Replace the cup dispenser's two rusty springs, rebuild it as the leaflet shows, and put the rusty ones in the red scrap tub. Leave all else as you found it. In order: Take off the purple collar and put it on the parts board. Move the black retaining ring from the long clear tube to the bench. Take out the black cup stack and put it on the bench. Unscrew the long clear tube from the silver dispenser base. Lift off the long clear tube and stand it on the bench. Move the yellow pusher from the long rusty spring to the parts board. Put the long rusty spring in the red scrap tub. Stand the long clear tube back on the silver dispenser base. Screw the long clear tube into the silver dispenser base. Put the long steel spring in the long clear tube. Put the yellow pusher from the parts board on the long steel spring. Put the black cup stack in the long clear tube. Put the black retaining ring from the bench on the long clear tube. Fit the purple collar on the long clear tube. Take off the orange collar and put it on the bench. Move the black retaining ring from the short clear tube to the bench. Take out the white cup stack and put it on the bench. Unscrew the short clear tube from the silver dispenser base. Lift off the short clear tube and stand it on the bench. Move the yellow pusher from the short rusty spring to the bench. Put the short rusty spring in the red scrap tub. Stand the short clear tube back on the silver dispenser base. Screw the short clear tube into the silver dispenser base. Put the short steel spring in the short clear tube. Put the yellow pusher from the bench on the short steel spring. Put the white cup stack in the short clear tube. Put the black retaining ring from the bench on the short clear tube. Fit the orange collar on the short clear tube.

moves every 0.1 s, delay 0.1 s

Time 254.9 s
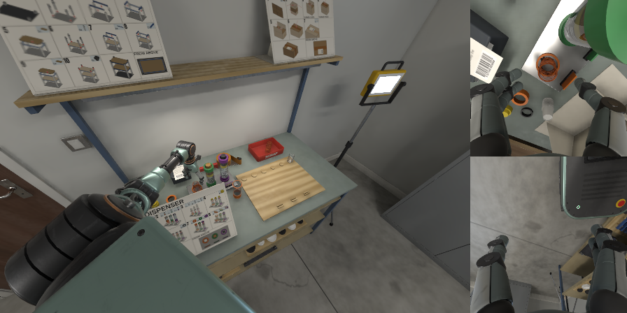C544 R556765193512599509421504562126t500425646i512574647m488574647e535630173 L439681393500600500586500449084t500551646i512450647m488450647e420610317 E535543

L500509499t500494500i500504500m500503500
L500519499t500486500i500512500m500511500
L500522499500499500500t500488500i500512500m500511500
L501519499i500512500m500511500
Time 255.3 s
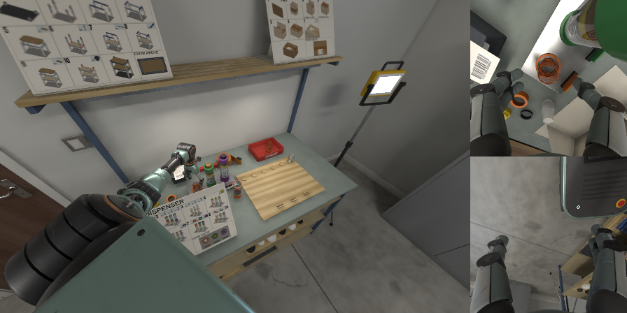C544 R556765193512599509421504562126t500425646i512574647m488574647e535630173 L439685393500600500586500449074t500545646i512454647m488453647e422611317 E535543

L500513499t500493500i500512500m500512500
L500507499t500489500i500512500m500512500
Lt500488500i500512500m500512500
Lt500487500i500512500m500513500
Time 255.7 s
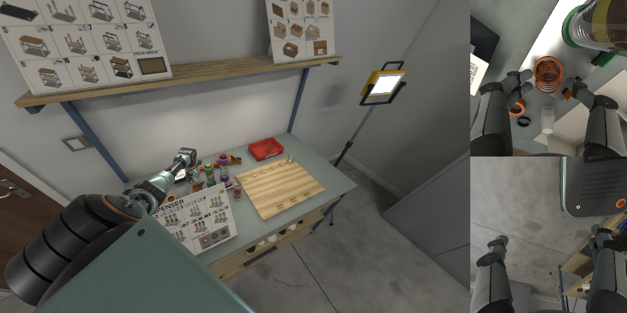C544 R556765193512599509421504562126t500425646i512574647m488574647e535630173 L439692393500600500587500450048t500534646i512469647m488468647e426612318 E535543

Lt500498499i500502499m500502499
Lt500494498i500504499m500504499
Lt500488496i500508497m500508497
Lt500485495i500511497m500511497
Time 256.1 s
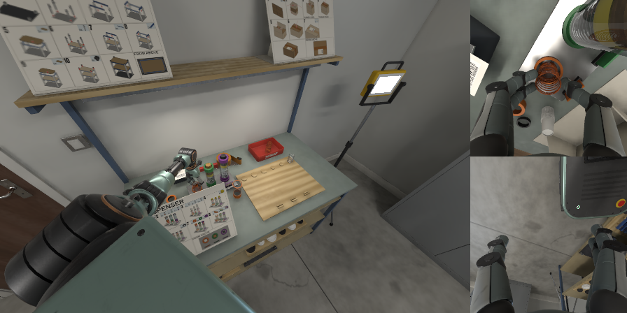C544 R556765193512599509421504562126t500425646i512574647m488574647e535630173 L439692393500600500587500450035t500527646i512475647m488474647e426612318 E535543

L501497499
L501490499t500486496i500511497m500512497
L499482499501499500500
L494473504503491503500
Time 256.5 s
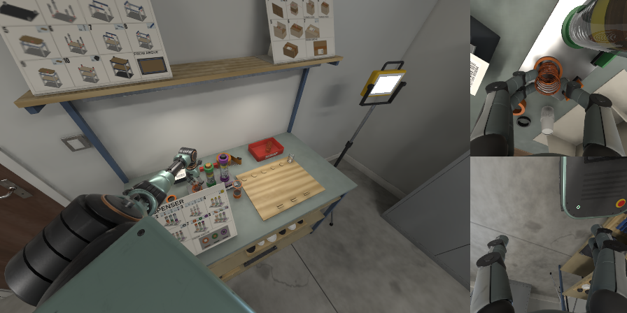C544 R556765193512599509421504562126t500425646i512574647m488574647e535630173 L439690393500600500587500450032t500525645i512476646m488475647e425612317 E535543

L488466509506482505500
L480464517510473507500
L474465523513467508500
L471470526514467507500
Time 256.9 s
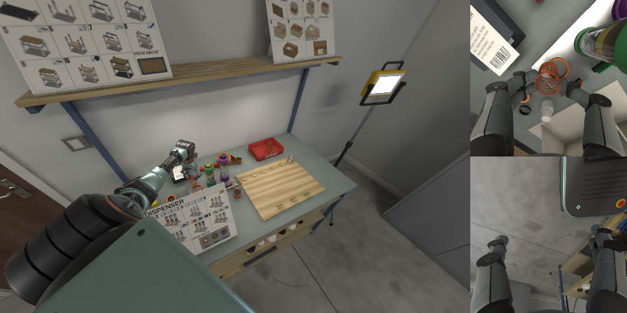C544 R556765193512599509421504562126t500425646i512574647m488574647e535630173 L434678398492599508596510472032t500525645i512476646m488475647e418609317 E535543

L473476524513471505500
L479485518510481503500
L486491511506490502500
L493496504502496501500
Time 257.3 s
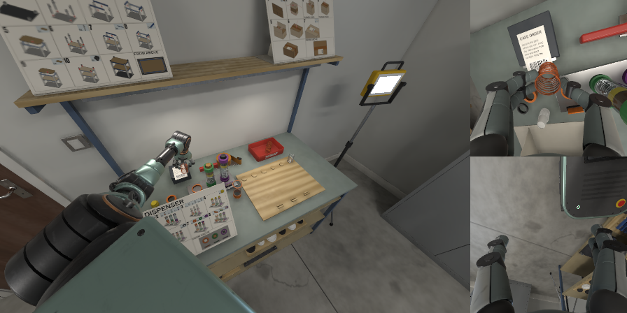C544 R556765193512599509421504562126t500425646i512574647m488574647e535630173 L422668408479596520597518515032t500525645i512476646m488475647e416605320 E535543

hold
L501498499501500500500
hold
hold
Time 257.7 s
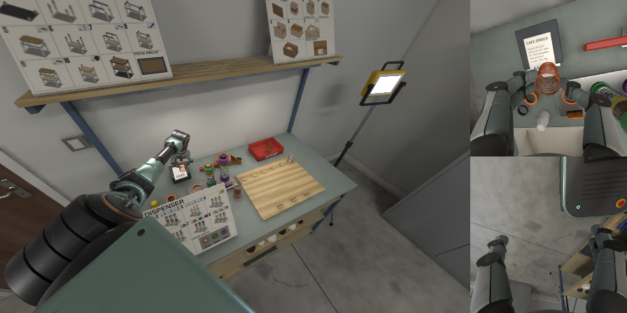C544 R556765193512599509421504562126t500425646i512574647m488574647e535630173 L420667410478595521597518519032t500525645i512476646m488475647e417604320 E535543

B501500500
B506497499
B517492496
B529486494
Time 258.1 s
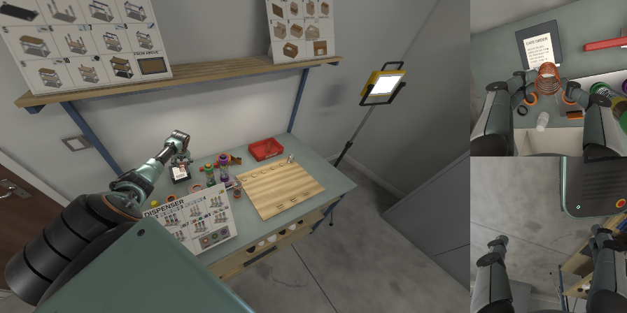C544 R557765193512599509421504562126t500425646i512574647m488574647e536630173 L421667410478595521597518519032t500525645i512476646m488475647e417604321 E535543

B540481491
L507500503 B548477489
B554474488
B557473488
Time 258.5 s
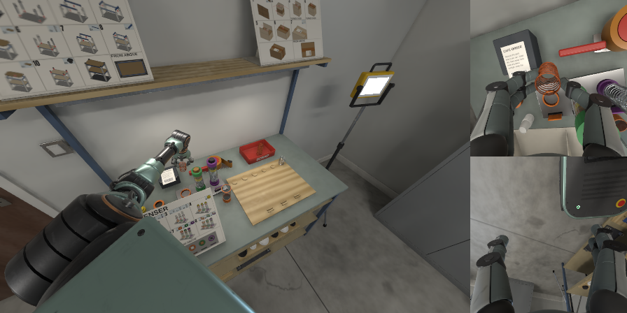C544 R557765193512599509421504562126t500425646i512574647m488574647e536631174 L421667410478595521597518519032t500525645i512476646m488475647e418604321 E535543

B557473488
B555474488
B550475488
B540480490
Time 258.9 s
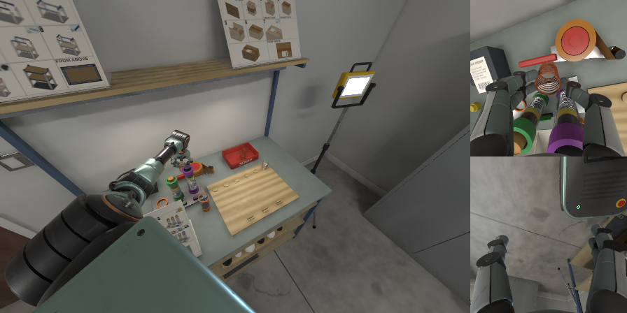C544 R556765193512599509421504562126t500425646i512574647m488574647e535630173 L420667410478595521597518519032t500525645i512476646m488475647e417604320 E535543

B532485493
B520491496
B510496498
B508497498
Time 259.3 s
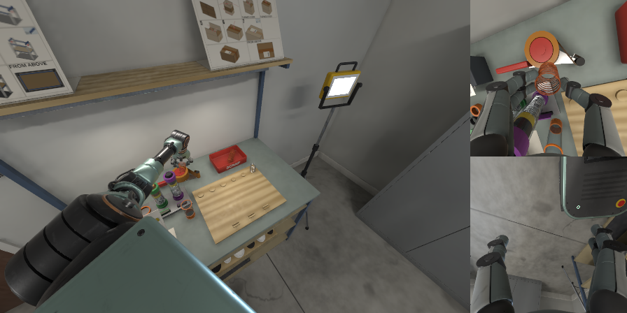C544 R554765192511599509421503562126t500425646i512574647m488574647e533630172 L419667409477595521596519519032t500525645i512476646m488475647e413604319 E535543

B516494496
B529489494
B541485492
B550482490
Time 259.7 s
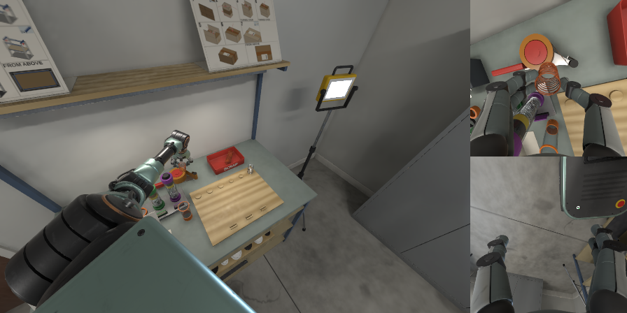C543 R558765194512599509422504562126t500425646i512574647m488574647e539631175 L422667411479595522597517519032t500525645i512476646m488475647e420604322 E535543

B558479488
B560478488
B560478488
B557479488
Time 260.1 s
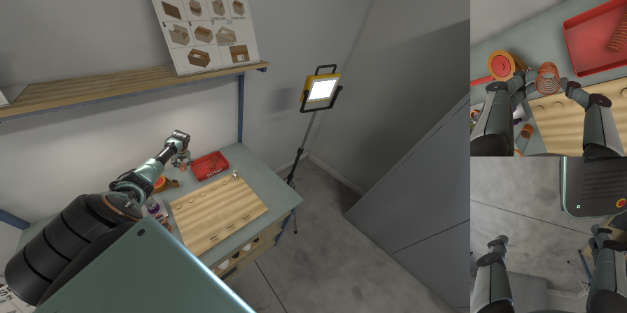C544 R556765192511599509421504562126t500425646i512574647m488574647e534630172 L420667410478595521597518519032t500525645i512476646m488475647e416604319 E535543

B553481489
B545484491
B536487493
L498498497500500500500 B525491495
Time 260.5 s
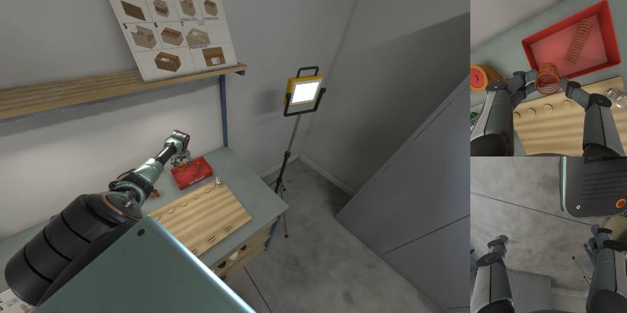C544 R555765192511599509421504562126t500425646i512574647m488574647e534630172 L420667410478595521596518519032t500525645i512476646m488475647e415604319 E535543

B512496497
hold
hold
hold
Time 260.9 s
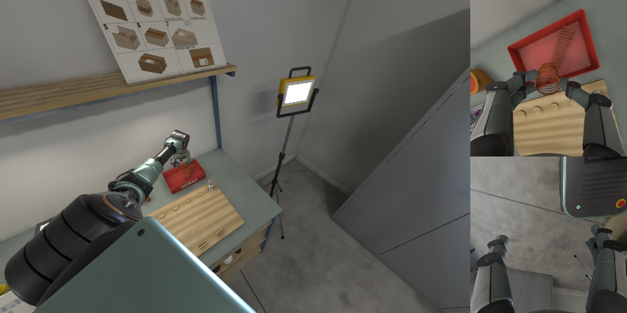C544 R555765192511599509421504562126t500425646i512574647m488574647e533630172 L419667409477595521596519519032t500525645i512476646m488475647e414604319 E535543

hold
hold
hold
hold
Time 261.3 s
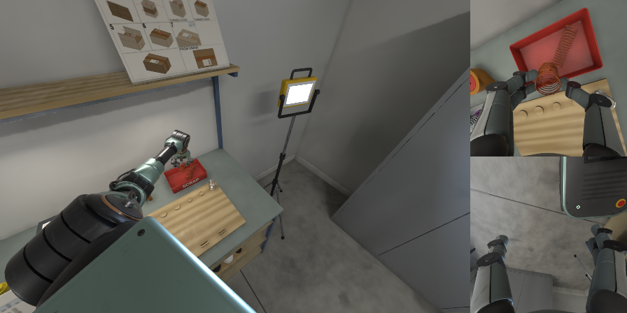C544 R556765193512599509421504562126t500425646i512574647m488574647e536630173 L421667410478595521597518519032t500525645i512476646m488475647e417604320 E535543

hold
hold
L495503499504497500500
L491509501508493501500
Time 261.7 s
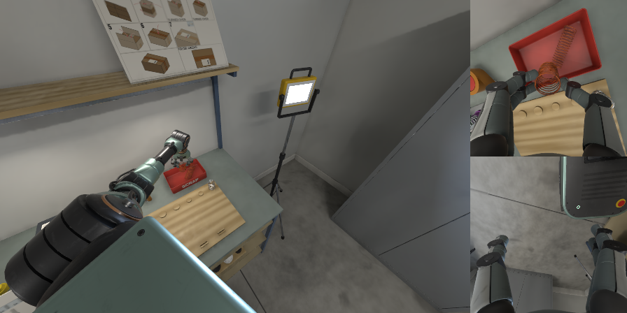C544 R556765193512599509421504562126t500425646i512574647m488574647e535630173 L420667410478595521597518519032t500525645i512476646m488475647e417604320 E535543

R501500500 L485517502514487501500
L479521503519483500500
L475522502521482498500
L475520501521484498500
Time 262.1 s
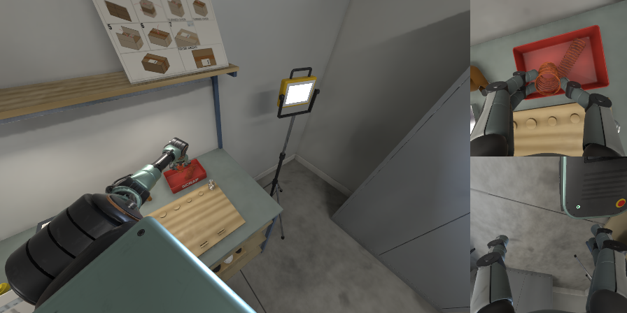C544 R556765193512599509421504562126t500425646i512574647m488574647e535630173 L414674412473590534592514538032t500525645i512476646m488475647e413607315 E535543

L481514500515489499500
L487509500510493499500
L494503500
hold
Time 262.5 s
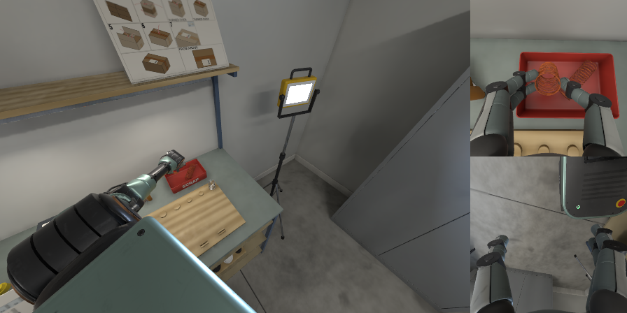C544 R556765193512599509421504562126t500425646i512574647m488574647e536630173 L405681413468581548583500555032t500525645i512476646m488475647e411609311 E535543

hold
hold
L501506499
L501516499500499500500
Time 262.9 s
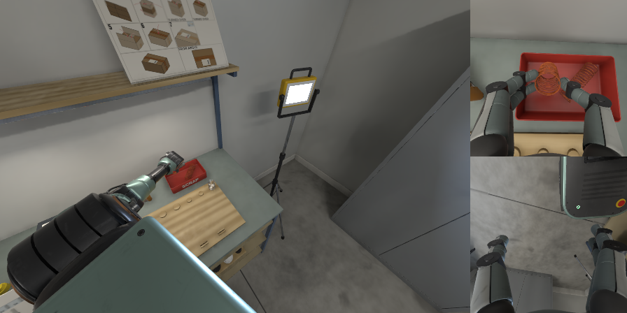C544 R556765193512599509421504562126t500425646i512574647m488574647e535630173 L405681413467581549583500556032t500525645i512476646m488475647e410609310 E535543

L501525499
L501529499
L501526498
L501517498
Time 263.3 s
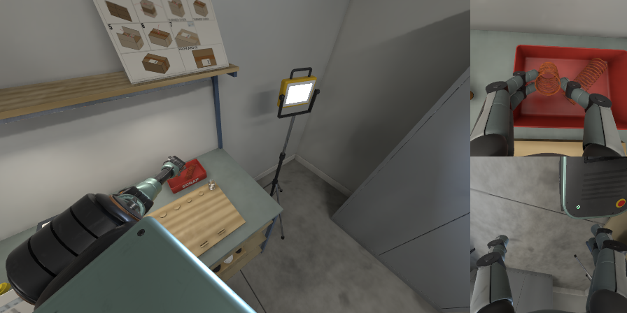C544 R556765193512599509421504562126t500425646i512574647m488574647e535630173 L405692413467581548582500557032t500525645i512476646m488475647e418612312 E535543

L501508498
hold
hold
hold
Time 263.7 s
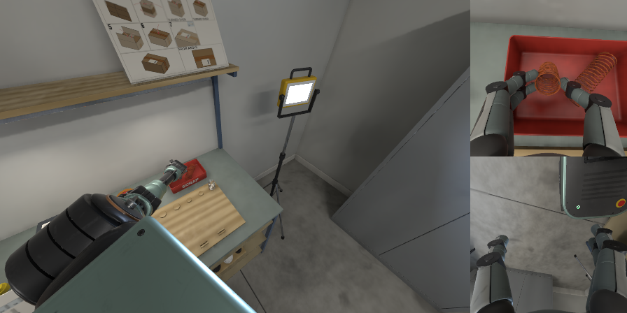C544 R556765193512599509421504562126t500425646i512574647m488574647e535630173 L405696413467581548583500556032t500525645i512476646m488475647e422613313 E535543

Lt500493498i500506498m500506498
L500498499t500500501i500501500m500501500
L500497499t500501500i500498500m500498500
Lt500502500i500497500m500497500
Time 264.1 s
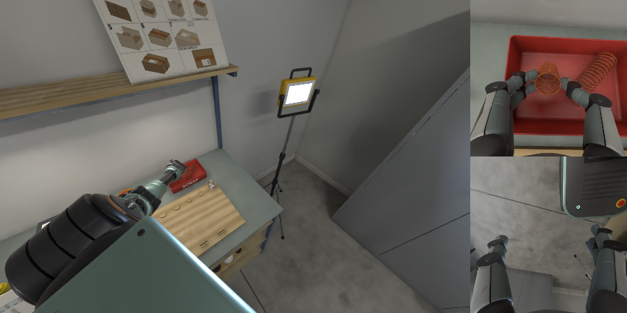C544 R556765193512599509421504562126t500425646i512574647m488574647e535630173 L405696413467581548583500556035t500527646i512476646m488474647e422614313 E535543

L500497499t500503499i500496500m500496500
L500495499t500508500i500492500m500493500
L500489499t500512500i500487500m500489500
L501481499t500510500
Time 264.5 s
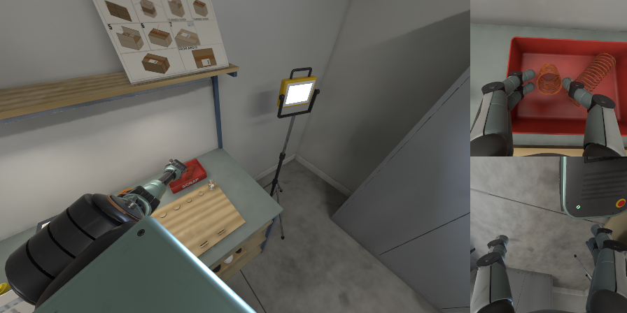C544 R556765193512599509421504562126t500425646i512574647m488574647e535630173 L405695413467581548583500556046t500532646i512469647m488468647e421613313 E535543

L502472497499501500500
L506466494496503499500
L518466486488507496500i500499500
L531470477480511494500t500501500
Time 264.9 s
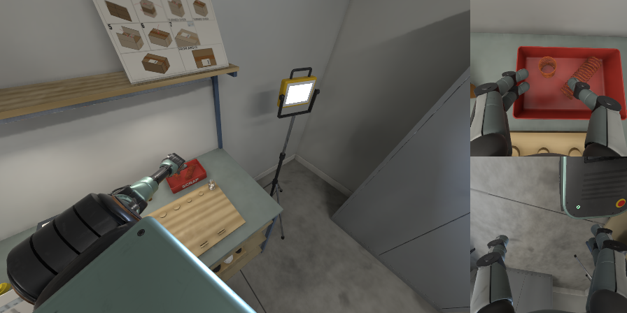C544 R556765193512599509421504562126t500425646i512574647m488574647e535630173 L407684411469583546584501554062t500540645i512461646m488461647e413610310 E535543

L541476470475515492500
L545483465474517490500
L546488464477516489500
L547489462480515489500
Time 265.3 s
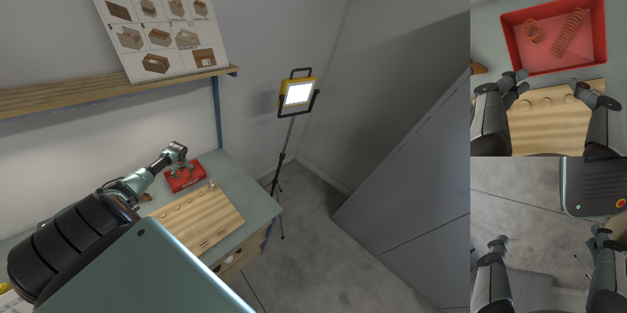C544 R556765193512599509421504562126t500425646i512574647m488574647e535630173 L424675398487597520594506533062t500540645i512461646m488461647e407605312 E535543

L543491464485511491500
L537492468490507494500
L527493476495503497500
L518494484
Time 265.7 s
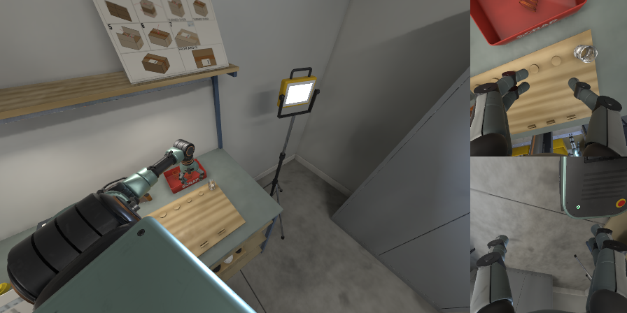C544 R556765193512599509421504562126t500425646i512574647m488574647e535630173 L441672384499600502598501519063t500540645i512461646m488461647e408606311 E535543

L509496492499500499500
L503498497
hold
hold
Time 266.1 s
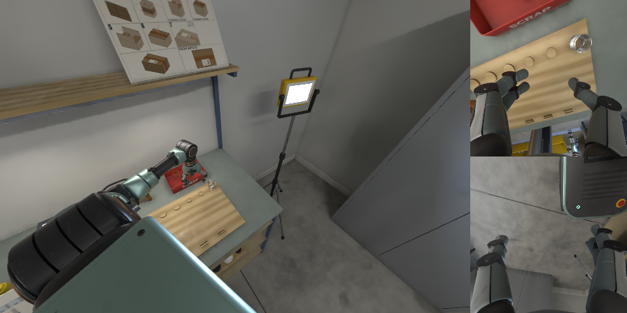C544 R556765193512599509421504562126t500425646i512574647m488574647e535630173 L444671381499600501598500518063t500540645i512461646m488461647e407607310 E535543

hold
hold
B493501507
B480503519
B465505533
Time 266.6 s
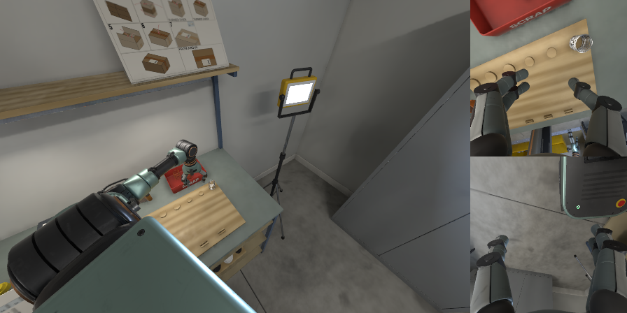C544 R556765192511599509421504562126t500425646i512574647m488574647e534630172 L444671381499600501598501519063t500541645i512461646m488461647e407607310 E535543

B453506544
B444507552
B440507557
B437507560
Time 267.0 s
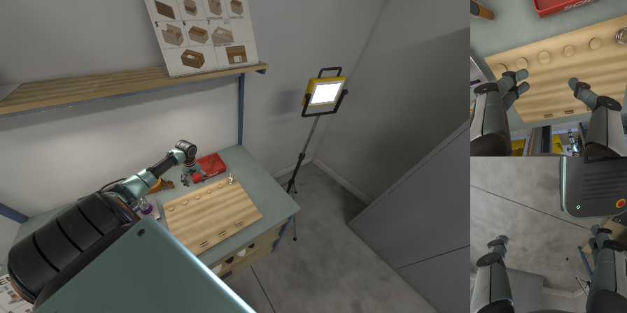C544 R556765192512599509421504562126t500425646i512574647m488574647e535630172 L444671380499600501598500519063t500541645i512461646m488461647e406606309 E535543

B441506557
B449506549
B458505541
B470504530
